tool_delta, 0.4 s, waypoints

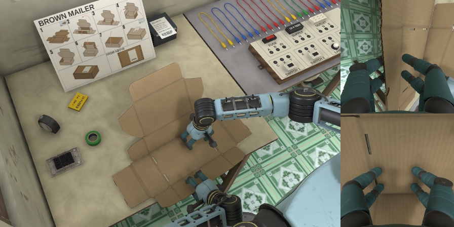R 133 1079 533, -3 100 5, -84 0 -54, 54, tips 19 -35 131, 19 34 131, -19 35 131, -19 -35 131. L 118 1067 357, -38 71 59, -39 -70 59, 19, tips 18 16 129, 19 -19 130, -19 -19 130, -19 16 129. Base. Camera 1098, 3 86 51, 100 -3 0

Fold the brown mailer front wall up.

R500500510501499500514t500500500i500512501m500500500r500499500 L500510494507501500481t500489497i500520493m500521493r500484495
